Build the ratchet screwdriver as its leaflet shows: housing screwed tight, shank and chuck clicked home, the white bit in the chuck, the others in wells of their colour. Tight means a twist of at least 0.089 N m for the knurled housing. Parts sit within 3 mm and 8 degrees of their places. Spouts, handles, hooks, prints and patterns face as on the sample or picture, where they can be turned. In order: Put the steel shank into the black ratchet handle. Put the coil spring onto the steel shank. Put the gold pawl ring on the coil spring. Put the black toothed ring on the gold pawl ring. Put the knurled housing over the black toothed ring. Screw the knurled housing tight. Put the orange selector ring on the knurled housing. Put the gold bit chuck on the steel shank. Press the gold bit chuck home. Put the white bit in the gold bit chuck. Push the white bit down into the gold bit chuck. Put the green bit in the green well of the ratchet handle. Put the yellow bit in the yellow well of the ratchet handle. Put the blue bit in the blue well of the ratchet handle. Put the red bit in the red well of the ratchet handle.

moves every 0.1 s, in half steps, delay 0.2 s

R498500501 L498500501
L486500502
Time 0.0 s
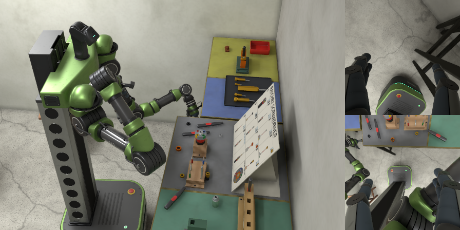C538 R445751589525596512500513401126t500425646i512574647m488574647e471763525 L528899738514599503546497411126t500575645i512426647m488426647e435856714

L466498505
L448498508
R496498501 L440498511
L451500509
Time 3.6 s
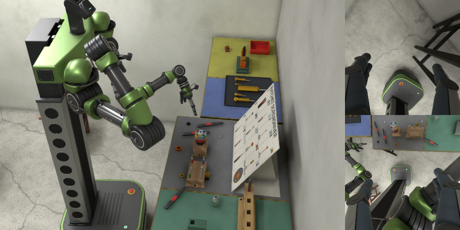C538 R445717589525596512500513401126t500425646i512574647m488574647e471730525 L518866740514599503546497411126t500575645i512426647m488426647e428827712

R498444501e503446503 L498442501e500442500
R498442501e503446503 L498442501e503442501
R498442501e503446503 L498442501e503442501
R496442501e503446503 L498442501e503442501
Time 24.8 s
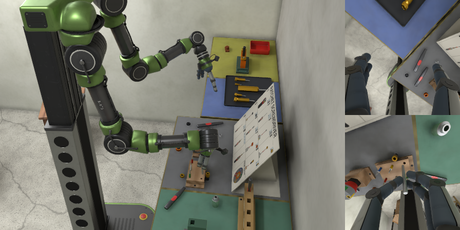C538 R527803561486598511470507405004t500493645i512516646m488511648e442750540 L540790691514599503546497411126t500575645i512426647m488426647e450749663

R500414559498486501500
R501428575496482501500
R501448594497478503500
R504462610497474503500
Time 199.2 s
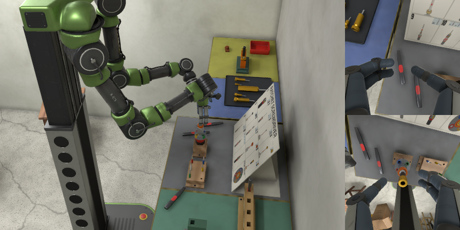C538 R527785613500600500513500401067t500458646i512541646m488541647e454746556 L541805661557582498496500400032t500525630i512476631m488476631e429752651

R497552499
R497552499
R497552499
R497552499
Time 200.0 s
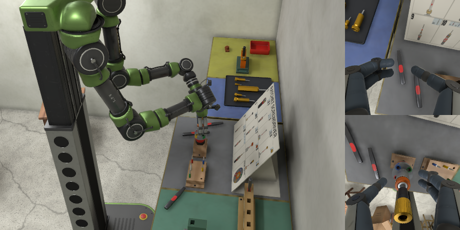C538 R527801613500600500513500401067t500458646i512541646m488541647e452747555 L541805661557582498496500400032t500525630i512476631m488476631e429752651

R497530499
R497526499
R497530497
hold
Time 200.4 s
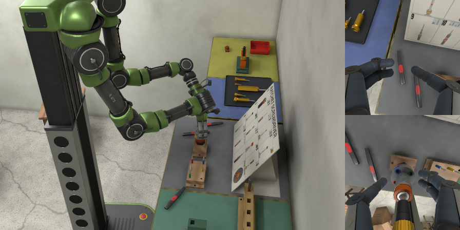C538 R527806613500600500513500401067t500458646i512541646m488541647e453746555 L541805661557582498496500400032t500525630i512476631m488476631e429752651

hold
hold
R494528494
hold
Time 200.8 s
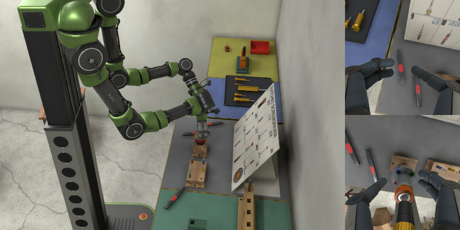C538 R527806614501600501513500401067t500458646i512541646m488541647e453746556 L541805661558582498496500400032t500525630i512476631m488476631e429751651

hold
R494510494
R494490495
R496462495
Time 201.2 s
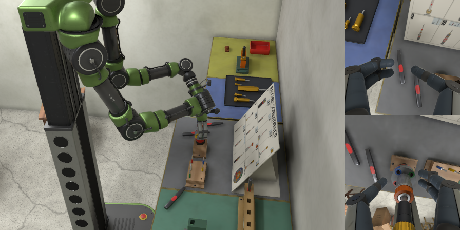C538 R527806614501600501513500401067t500458646i512541646m488541647e453746556 L541805661558582498496500400032t500525630i512476631m488476631e429752651

R497432497
R497402499
R495388497
R495390497
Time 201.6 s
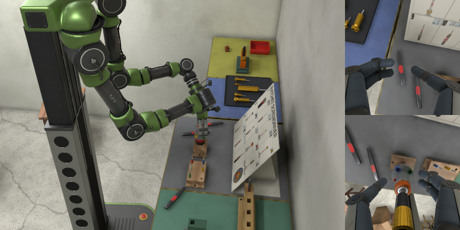C538 R527801613500600500513500401067t500458646i512541646m488541647e452747555 L542805661557582498496500400032t500525630i512476631m488476631e429752651

R497400497
R499418498
R499436498
R497460499
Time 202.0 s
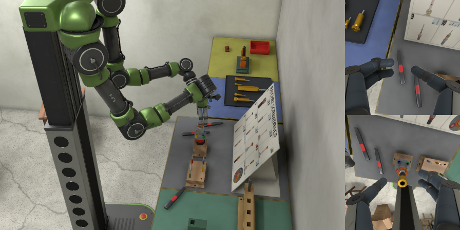C538 R526784613500600500513500401067t500458646i512541646m488542647e453746556 L541805661558582498496500400032t500525630i512476631m488476631e429752651

hold
hold
hold
hold
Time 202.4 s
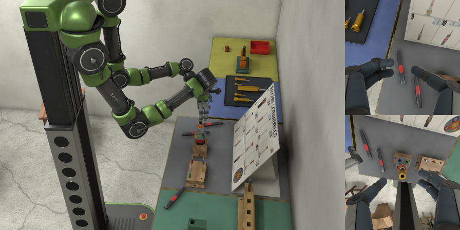C538 R527778613500600500513500401067t500458646i512541646m488542647e455745557 L541805661557582498496500400032t500525630i512476631m488476631e429752651

hold
R497500490504508499500t500504500i500496500m500496500
R494500481509514495500t500512500i500488500m500488500
R489500466515526493500t500512500i500488500m500488500
R484500457518532490500t500512500i500488500m500488500
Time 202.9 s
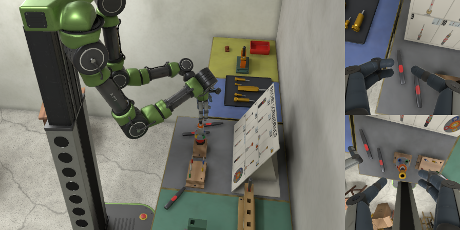C538 R527778613500600500513500401066t500458646i512541646m488541647e455745557 L541805661557582498496500400032t500525630i512476631m488476631e429752651

R481498447522540489500t500513500i500488500m500488500
R480498443521542487500t500512500i500488500m500487500
R479500442523546486500t500503499i500498499m500498499
R479502442522546489500t500506498i500495499m500495499
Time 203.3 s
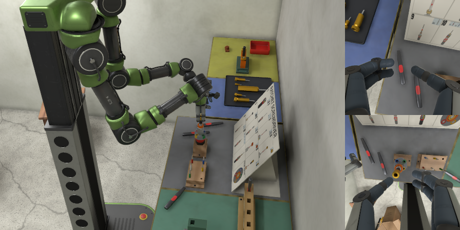C538 R525778608505600508497508400036t500473646i512527647m488527647e446749551 L541805661557582498496500400032t500525630i512476631m488476631e429752651

R480510443520546491500t500501500i500499500m500499500
R482516443519546494500t500505500i500497500m500496500
R482528445515546500500t500506499i500496499m500495499
R482540445511546503500t500501500i500498500m500498500
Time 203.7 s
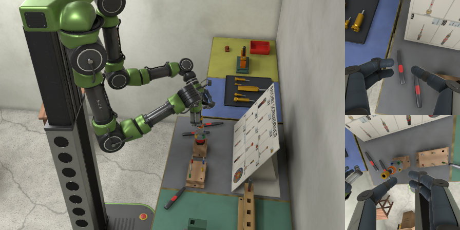C538 R522778599514597518474521406022t500481645i512520646m488520646e432751544 L541805661557582498496500400032t500525630i512476631m488476631e429752651

R482552445509544510500t500501500m500499500
R482564445507544515500t500497501i500499501
R483574447504544520500
R483582447502546525500
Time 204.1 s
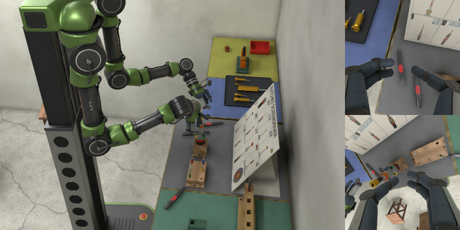C538 R520784590518596521452527417017t500484645i512518646m488517646e420751540 L541805661557582498496500400032t500525630i512476631m488476631e429752651

R484588449500544527500
R486590448500544527500
R486586450500542527500
R485580452500540525500
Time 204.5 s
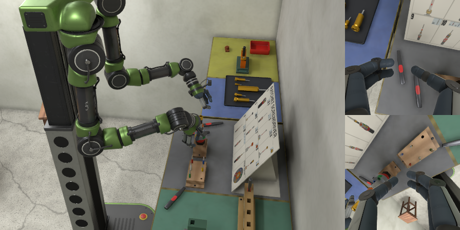C538 R518796582511597520430522432018t500482645i512517647m488517646e415751539 L541805661557582498496500400032t500525630i512476631m488476631e429752651

R487566460498532521500
R490550470499526517500
R494530481
hold
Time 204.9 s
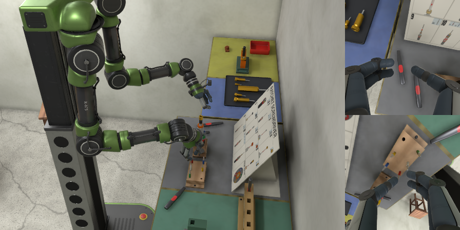C538 R516809575501598519415511449018t500482645i512517647m488517646e415751539 L541805661557582498496500400032t500525630i512476631m488476631e429752651

R497506497
hold
hold
hold
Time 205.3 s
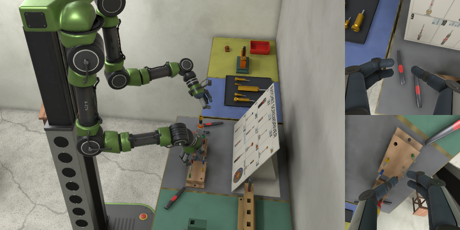C538 R515813572498598518411507454018t500482645i512517647m488517646e416751539 L541805661557582498496500400032t500525630i512476631m488476631e429752651

R499514498
R499532498
R499548498
R497554499
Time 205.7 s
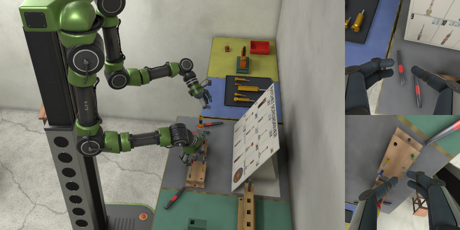C538 R515814572498598518411507454018t500482645i512517647m488517646e416751539 L541805661557582498496500400032t500525630i512476631m488476631e429752651

R497548499
R497536499
R498522501
hold
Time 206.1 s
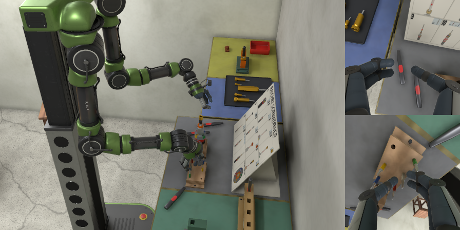C538 R515822572498598518411506454018t500482645i512517647m488517646e417751540 L541805661557582498496500400032t500525630i512476631m488476631e429752651

hold
hold
hold
Rt500503501m500497501
hold
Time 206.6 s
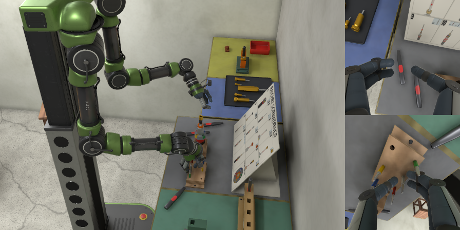C538 R515824572498598518411507454018t500482645i512517647m488517646e417751540 L541805661557582498496500400032t500525630i512476631m488476631e429752651

Rt500504500
Rt500505499m500496499
Rt500506499m500495499
Rt500505499
Rt500504499m500496499
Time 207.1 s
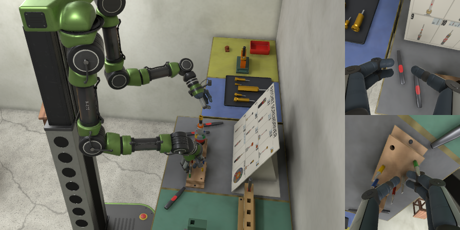C538 R515824572498598518411507454011t500487646i512517647m488513647e417751540 L541805661557582498496500400032t500525630i512476631m488476631e429752651

Rm500496499
Rt500503500m500496499
Rt500504500
Rt500504500m500496500
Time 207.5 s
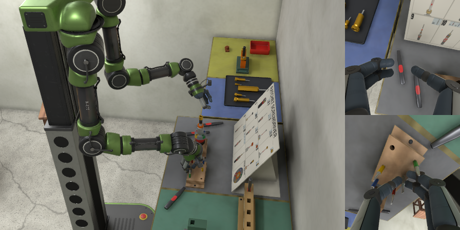C538 R515824572498598518411507454005t500491645i512517647m488509646e417751540 L541805661557582498496500400032t500525630i512476631m488476631e429752651

Rt500505499
Rt500504498
Rm500493497
Rt500501498m500493497
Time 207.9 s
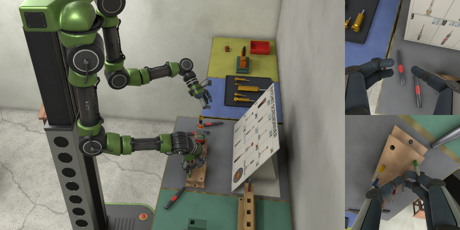C538 R515824572498598518411507454003t500493646i512517647m488510647e417751540 L541805661557582498496500400032t500525630i512476631m488476631e429752651

hold
R497496499
R497490499
R497480499
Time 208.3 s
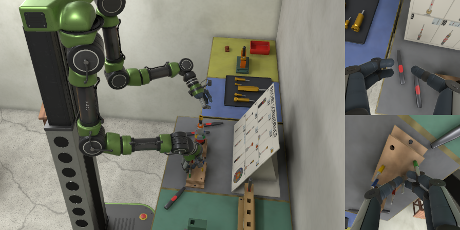C538 R515824572498598518411507454004t500492645i512517647m488508647e417751540 L541805661557582498496500400032t500525630i512476631m488476631e429752651

R498470501
R498464501
R498462501
R498468501
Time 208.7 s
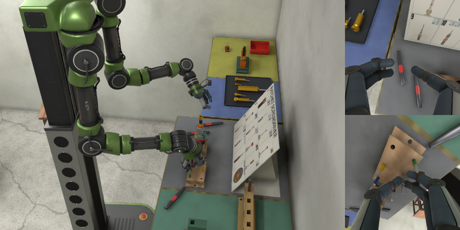C538 R515821572498598518411507454004t500491645i512517647m488508646e417751540 L541805661557582498496500400032t500525630i512476631m488476631e429752651

hold
hold
hold
hold
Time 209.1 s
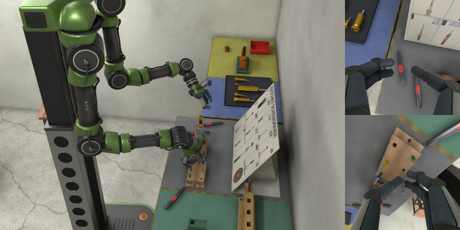C538 R515817572498598518411507454004t500491645i512517647m488508646e416751540 L541805661557582498496500400032t500525630i512476631m488476631e429752651

R488486508502496493500
R477474520504492486500
R465456536508484479500
R459440551509478476500
R464422564509474476500
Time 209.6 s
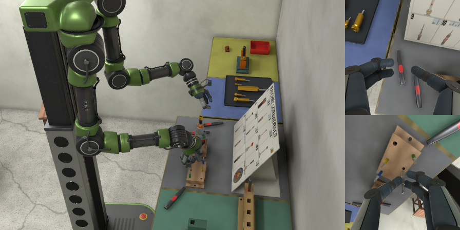C538 R514815573500598519412509453004t500491645i512517647m488508646e414751539 L541805661557582498496500400032t500525630i512476631m488476631e429752651

R471410572508470479500
R488400580505466484500
R502394585503462489500
R516388589499460496500
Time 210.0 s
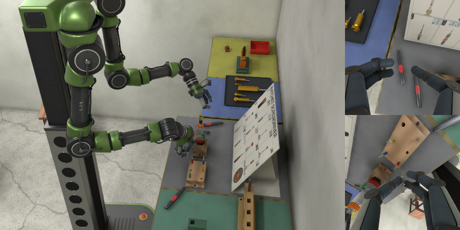C538 R509804582510597524421522443004t500491645i512517647m488508646e406750536 L541805661558582498496500400032t500525630i512476631m488476631e429752651

R527386590496460499500
R540388586492462507500
R553394580489464512500
R569406572483468520500
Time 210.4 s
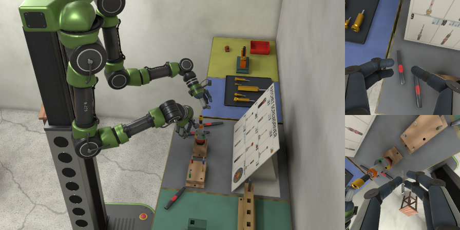C538 R510788596509596526435525428004t500491645i512517647m488508646e415751537 L541805661557582498496500400032t500525630i512476631m488476631e429752651

R579420563479472526500
R575440550479480528500
R562460537482484523500
R541488523488490516500
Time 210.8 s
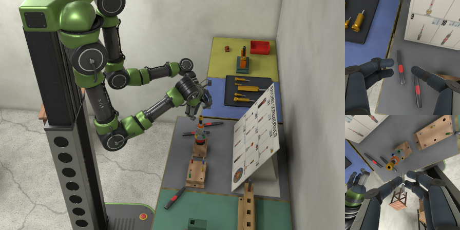C538 R520773608497598518448514416004t500491645i512517647m488508646e439750548 L541805661557582498496500400032t500525630i512476631m488476631e429752651

R520508510
R507514502
hold
hold
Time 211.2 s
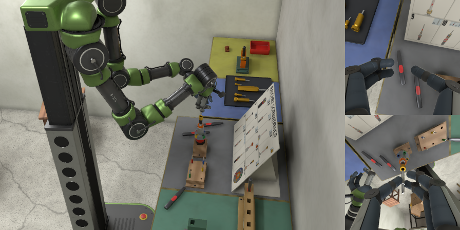C538 R528769613485598510453501412004t500491645i512517647m488508646e455745556 L542805661557582498496500400032t500525630i512476631m488476631e429752651

hold
hold
R497502499
R496506499
